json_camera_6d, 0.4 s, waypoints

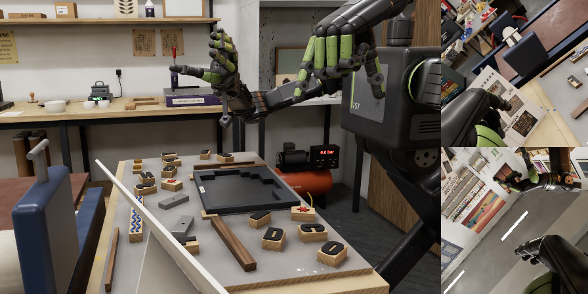R -51 -167 728, -72 -7 -69, 70 -12 -71, 96, tips 15 -12 123, 21 106 124, 4 106 125, -13 107 122, -28 104 102. L 161 -74 511, 2 97 26, 98 -7 17, 72, tips 15 12 123, 15 -105 124, 6 -44 74, -10 -40 66, -22 -38 60. Base. Camera 386, -2 -97 -26
{"right": {"position": [-0.051, -0.167, 0.728], "rotation": [0.036, 0.990, -0.136, 0.696, -0.123, -0.707], "gripper": 0.096, "thumb": [0.015, -0.012, 0.123], "index": [0.021, 0.106, 0.124], "middle": [0.004, 0.106, 0.125], "ring": [-0.013, 0.107, 0.122], "little": [-0.028, 0.104, 0.102]}, "left": {"position": [0.161, -0.074, 0.511], "rotation": [-0.183, -0.252, 0.950, 0.983, -0.066, 0.172], "gripper": 0.072, "thumb": [0.015, 0.012, 0.123], "index": [0.015, -0.105, 0.124], "middle": [0.006, -0.044, 0.074], "ring": [-0.010, -0.040, 0.066], "little": [-0.022, -0.038, 0.060]}, "base": [0.000, 0.000, 0.000]}

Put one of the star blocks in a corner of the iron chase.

{"right": {"position": [-0.144, -0.018, 0.828], "rotation": [0.681, 0.480, -0.554, -0.203, -0.603, -0.772], "gripper": 0.096, "thumb": [0.015, -0.012, 0.123], "index": [0.021, 0.106, 0.124], "middle": [0.004, 0.106, 0.125], "ring": [-0.013, 0.107, 0.122], "little": [-0.028, 0.104, 0.102]}, "left": {"position": [0.161, -0.074, 0.512], "rotation": [-0.183, -0.252, 0.950, 0.983, -0.065, 0.172], "gripper": 0.071, "thumb": [0.015, 0.012, 0.123], "index": [0.016, -0.106, 0.124], "middle": [0.006, -0.043, 0.074], "ring": [-0.010, -0.040, 0.066], "little": [-0.021, -0.038, 0.060]}, "base": [0.000, 0.000, 0.000]}
